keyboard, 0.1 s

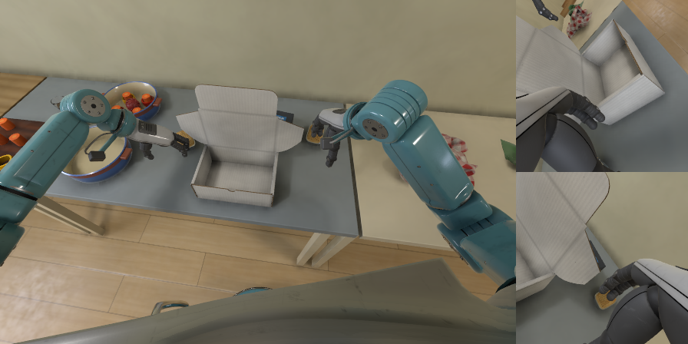R 160 410 347, 0 100 0, -17 0 98, 80, tips 15 -1 125, 21 94 126, 4 94 125. L -262 494 389, -10 98 17, -98 -6 -21, 78, tips 15 0 124, 21 -93 125, 4 -93 125. Base. Camera 609, 0 83 55, 100 0 0

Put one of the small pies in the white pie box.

L> a14 f4 w9 i1 q3 z2
